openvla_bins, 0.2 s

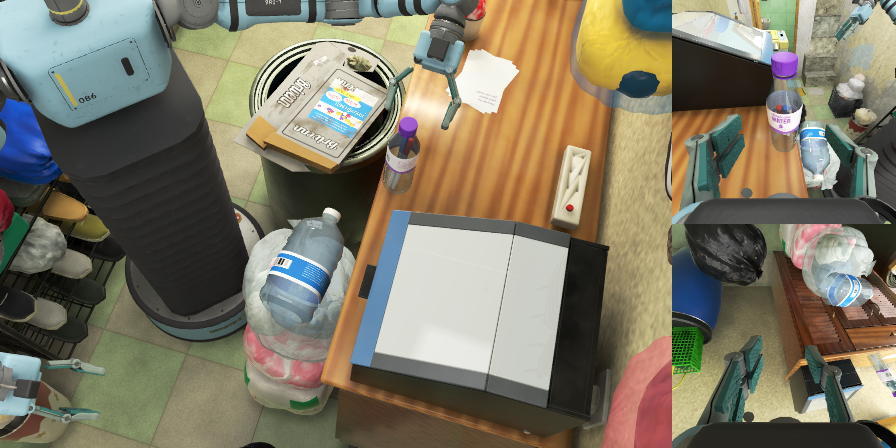R -399 270 991, 66 29 70, 15 -96 25, 55. L 152 -205 1154, -33 94 7, -93 -34 14, 100. Camera 1100, 1 -43 -90

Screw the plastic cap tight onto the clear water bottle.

done
